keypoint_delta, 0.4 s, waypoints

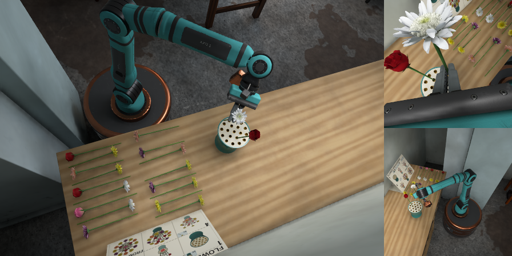R 250 848 383, -26 78 -57, -95 -10 30, 4. Base. Camera 1968, 10 92 37, 99 -11 0

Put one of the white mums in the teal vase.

R618535529498446448489438445 B500500500
